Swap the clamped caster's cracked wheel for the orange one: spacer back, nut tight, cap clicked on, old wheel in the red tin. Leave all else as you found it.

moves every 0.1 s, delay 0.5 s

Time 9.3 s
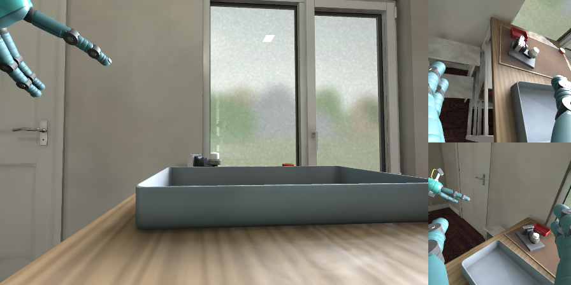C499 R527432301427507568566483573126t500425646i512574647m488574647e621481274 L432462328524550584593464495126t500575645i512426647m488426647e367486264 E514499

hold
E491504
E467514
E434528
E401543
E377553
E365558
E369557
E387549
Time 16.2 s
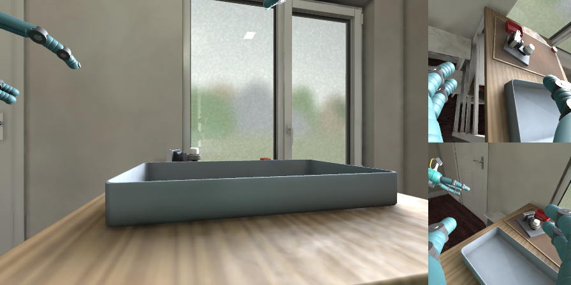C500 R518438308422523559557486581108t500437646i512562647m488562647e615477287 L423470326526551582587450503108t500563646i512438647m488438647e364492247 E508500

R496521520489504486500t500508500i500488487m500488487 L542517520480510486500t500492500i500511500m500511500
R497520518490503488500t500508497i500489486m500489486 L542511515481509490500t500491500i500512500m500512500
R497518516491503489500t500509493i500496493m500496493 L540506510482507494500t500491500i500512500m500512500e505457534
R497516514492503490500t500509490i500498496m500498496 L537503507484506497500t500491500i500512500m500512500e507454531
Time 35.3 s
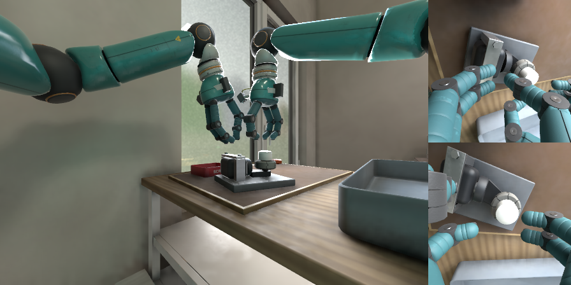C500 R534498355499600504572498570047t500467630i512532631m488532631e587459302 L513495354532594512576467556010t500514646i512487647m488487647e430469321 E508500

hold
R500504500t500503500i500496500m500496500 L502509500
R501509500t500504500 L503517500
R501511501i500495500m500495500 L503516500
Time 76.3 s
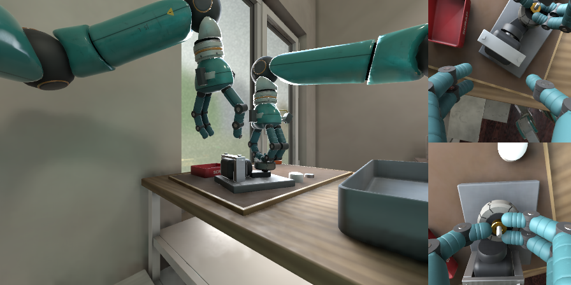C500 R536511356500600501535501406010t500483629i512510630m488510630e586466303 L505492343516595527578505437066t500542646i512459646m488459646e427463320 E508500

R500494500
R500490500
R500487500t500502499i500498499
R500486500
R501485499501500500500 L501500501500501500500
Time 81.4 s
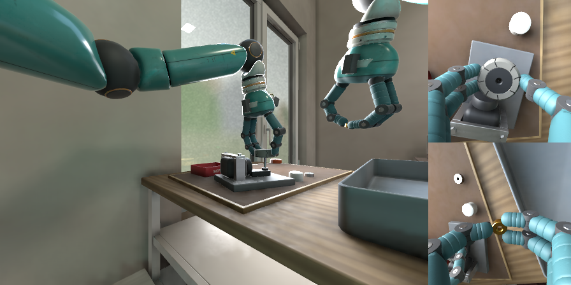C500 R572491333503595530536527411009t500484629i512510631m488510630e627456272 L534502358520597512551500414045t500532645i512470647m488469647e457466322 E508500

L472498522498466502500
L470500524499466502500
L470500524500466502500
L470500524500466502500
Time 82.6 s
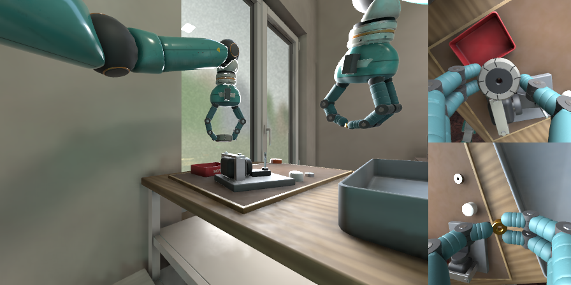C500 R572491333503595530536527411009t500484629i512510631m488510630e627456272 L507493378496599516598501518045t500531645i512470647m488469647e456457321 E508500

hold
L501500500500500500500
hold
L500500500
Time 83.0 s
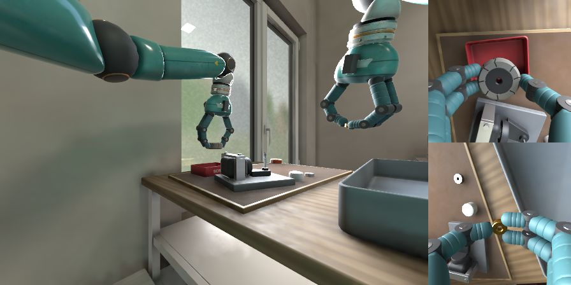C500 R572491333503595530536527411009t500484629i512510631m488510630e627456272 L501499382488598517583500556045t500531645i512470647m488469647e456460321 E508500

L498506503500498500500
L495514506500496500500
L494523508499496500500
L494527508500496500500
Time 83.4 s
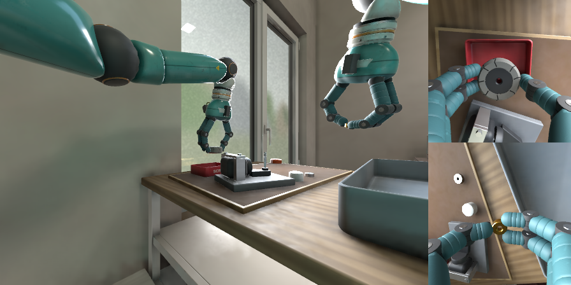C500 R572491333503595530536527411009t500484629i512510631m488510630e627456272 L501502382486597518578500562045t500531645i512470647m488469647e457461321 E508500

L497525505
L499520501
L500514500
L500509500
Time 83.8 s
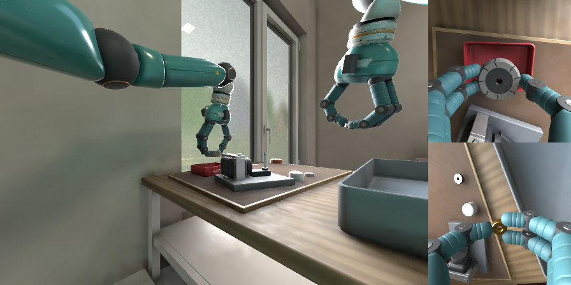C500 R572491333503595530536527411009t500484629i512510631m488510630e627456272 L499506384485597517576500565045t500531645i512470647m488469647e457462321 E508500

L501506500
L500505500
L500503500
hold
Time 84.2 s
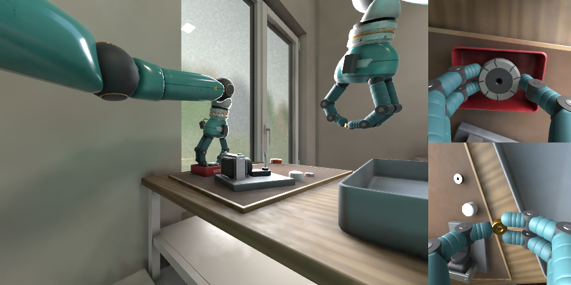C500 R572491333503595530536527411009t500484629i512510631m488510630e627456272 L498516385485597517574500567045t500531645i512470647m488469647e456467322 E508500

hold
L500500500
hold
hold
hold
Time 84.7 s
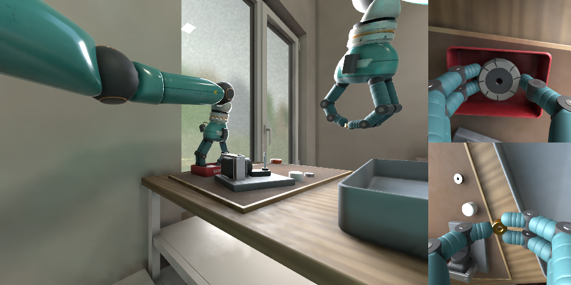C500 R572491333503595530536527411009t500484629i512510631m488510630e627456272 L498518386485597517574500567045t500531645i512470647m488469646e456469322 E508500

Lt500492499i500506499m500506499
Lt500499500i500501500m500501500
Lt500501500i500499500m500499500
Lt500502500i500497500m500497500
Lt500503500i500496500m500496500
Li500497500m500497500
hold
Lm500498500
L500499500
L500493500
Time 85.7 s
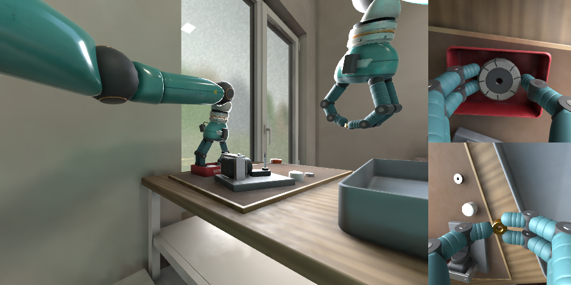C500 R572491333503595530536527411009t500484629i512510631m488510630e627456272 L498518386485597517574500567049t500534646i512467647m488467647e456469322 E508500

L500487500
L500483500500501500500m500501500
L501480500501504500500t500506500i500494500m500495500
L502473500503508500500
L510471498505513500500
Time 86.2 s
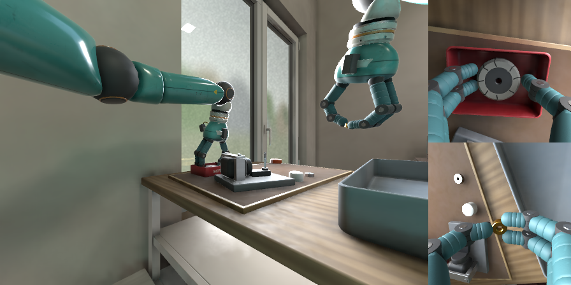C500 R572491333503595530536527411009t500484629i512510631m488510630e627456272 L498517386485597517574500567053t500536646i512465647m488465647e456469322 E508500

L527477495506517500500i500498500
L542486493507519501500
L549495492507518502500
L550500492507517502500
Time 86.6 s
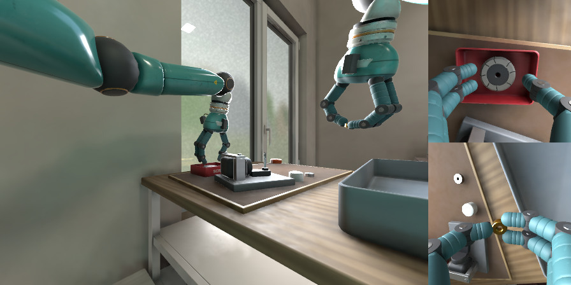C500 R572491333503595530536527411009t500484629i512510631m488510630e627456272 L498509386485597519577499564059t500539646i512463647m488463647e456465322 E508500

L551502492507517503500
L550502493507516503500
L546502493507515503500
L539501494506512503500
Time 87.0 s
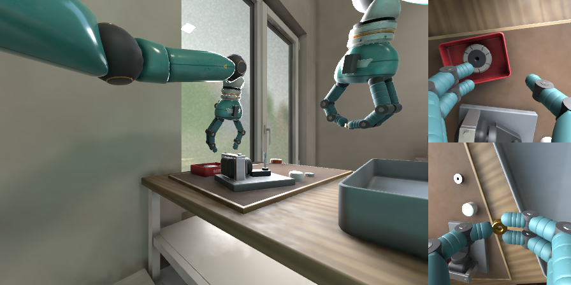C500 R572491333503595530536527411009t500484629i512510631m488510630e627456272 L512500384490595531591495542064t500542646i512460647m488460647e459460321 E508500

L529501495504509502500
L519501497503506501500
L509500499
L502500500501501500500
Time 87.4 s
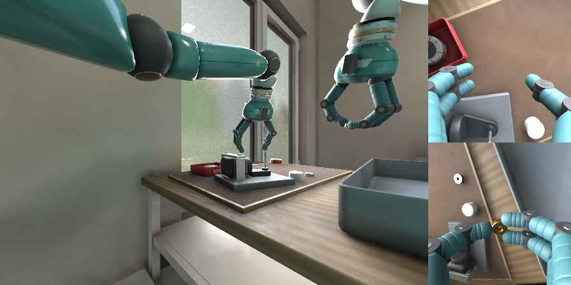C500 R572491333503595530536527411009t500484629i512510631m488510630e627456272 L533501381495591542598497518065t500542646i512460647m488460647e473460317 E508500

hold
hold
hold
hold
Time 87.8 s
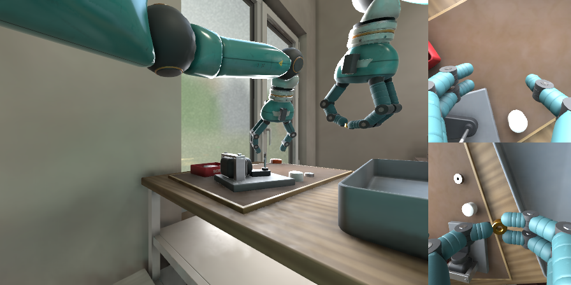C500 R572491333503595530536527411009t500484629i512510631m488510630e627456272 L545501380497588548600500506065t500542646i512460647m488460647e484460313 E508500

R499500500500499500500 L499500500 B500500499
R497500501 L496500500500499500500 B501500497
R495500502500499500500 L493500500 B501500495
R493500503500499500500 L491500501500498500500 B501501493
R491500503500498500500 L488500502 B502501490
R490500503500497500500 L486500501500498500500 B503501488
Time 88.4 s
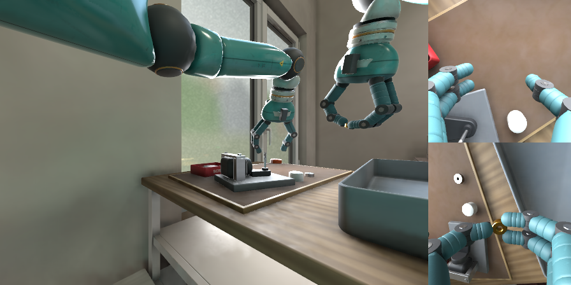C500 R572491333503595530536527411009t500484629i512510631m488510630e627456272 L545501380498588548600499506065t500542646i512460647m488460647e484460313 E508500

R489500504500497500500 L484500502500497500500 B503500487
R504500499500501500500 L506500500500501500500 B499500505
L513500499
hold
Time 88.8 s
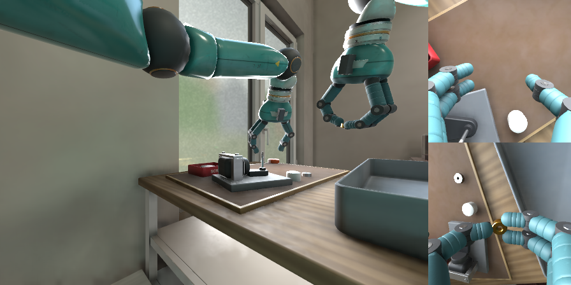C500 R570491334502595530537527411009t500484629i512510631m488510630e625457274 L542501380497588548600499508065t500542646i512460647m488460647e481460314 E508500

L500500500
hold
hold
hold
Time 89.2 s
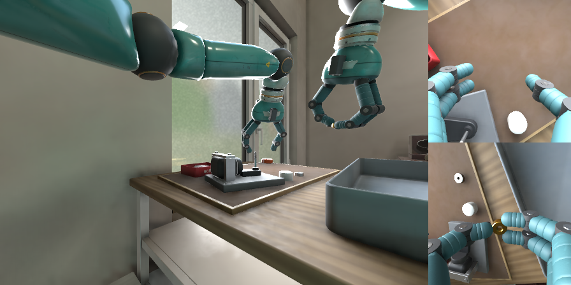C500 R567491335502595530539527412009t500484629i512510631m488510630e624457275 L539501380496588548600499509065t500542646i512460647m488460647e478460315 E508500

hold
hold
hold
hold
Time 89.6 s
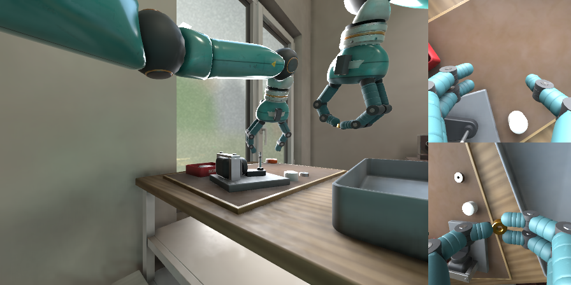C500 R568491334502595530538527412009t500484629i512510631m488510630e625457274 L541501380497587548600499508065t500542646i512460647m488460647e479460315 E508500

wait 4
R500500500500504501500 L505501503502504500500t500502500i500497500m500497500
R500500500500507502500 L511503506505508499500
R500500500500509503500 L516506509507512499500t500502500
R500500500500509503500 L520507512510515498500
R500500500500509503500 L524507514512517499500
R500500500501509503500 L525508515514518499500
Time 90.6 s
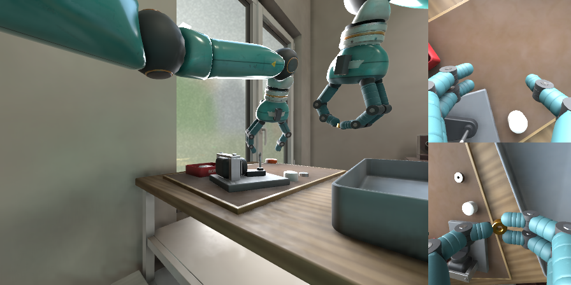C500 R568491334502595530538527412009t500484629i512510631m488510630e625457275 L541501380497587548600499508065t500542646i512460647m488460647e479460315 E508500

R500500500501509503500 L527509515515518500500
R500500500500508502500 L526509516515517500500
R500500500500508502500 L525507514515515501500
R500500500500509503500 L521507513514512501500
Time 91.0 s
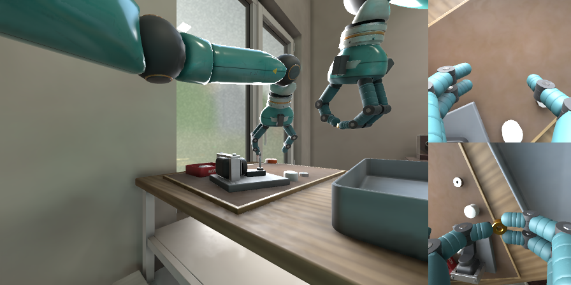C500 R568491334502595530526528408009t500484629i512510631m488510630e625457275 L548503384507582557600498491069t500544646i512457647m488457647e479462315 E508500

R500500500500509503500 L517505510511509501500
R500500500500508503500 L511504507508506501500
R500500500500505502500 L506502503504504500500
L501501502
